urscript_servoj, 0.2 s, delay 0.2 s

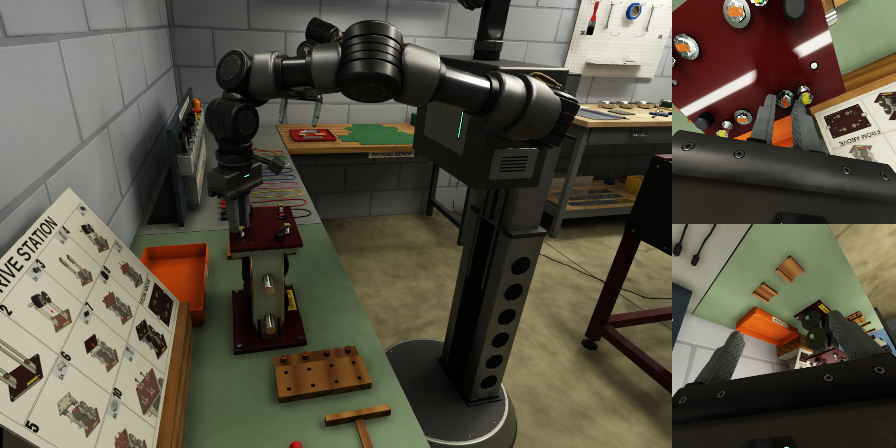R joints 119 70 -99 125 -70 19 95, 455 -333 1122, 25 40 -88, -85 53 0, 100. L joints 107 7 -122 56 -74 30 99, 658 177 1025, 0 0 -100, 64 77 0, 20. Torso joints 764. Camera 667 950 1394, -24 -87 -43, -97 24 4
servoj([2.0803, 1.2245, -1.7267, 2.1854, -1.2248, 0.3267, 1.6520]) # right
rq_move(24) # right
servoj([1.8609, 0.1219, -2.1351, 0.9839, -1.2848, 0.5277, 1.7278]) # left
rq_move(209) # left
set_torso([0.764])

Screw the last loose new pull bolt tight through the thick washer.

servoj([2.0791, 1.2248, -1.7272, 2.1856, -1.2238, 0.3255, 1.6516]) # right
servoj([1.8585, 0.1213, -2.1365, 0.9781, -1.2852, 0.5290, 1.8887]) # left
rq_move(237) # left
